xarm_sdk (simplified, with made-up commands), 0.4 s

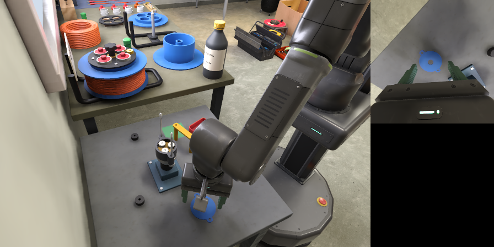R 587 -4 724, 0 0 -100, 67 -74 0, 80. Base. Camera 818 179 1265, -47 -55 -69, -78 62 4
arm.set_servo_cartesian([586.6, -3.7, 724.2, 180.0, 0.1, 42.0])
arm.set_gripper_position(616)
base.move(0.0, 0.0, 0.0)

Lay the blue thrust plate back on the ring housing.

arm.set_servo_cartesian([583.5, 0.5, 717.5, 180.1, -0.1, 42.1])
base.move(0.1, 0.0, 0.0)
